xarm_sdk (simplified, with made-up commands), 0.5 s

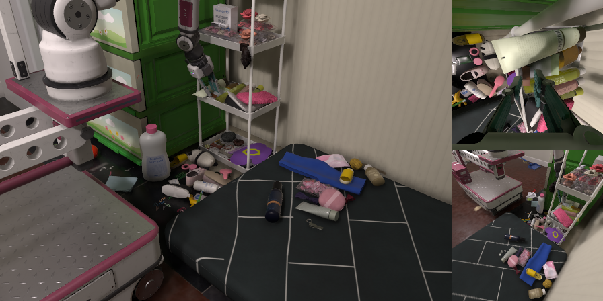R 970 132 342, 41 -4 -91, 91 -10 41, 24. Camera -72 -938 973, 62 59 -52, 69 -73 0
arm.set_servo_cartesian([969.9, 132.0, 342.0, 155.7, -0.4, 83.9])
arm.set_gripper_position(168)

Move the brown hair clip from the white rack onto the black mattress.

arm.set_servo_cartesian([973.7, 130.9, 322.4, 155.7, -0.3, 86.1])
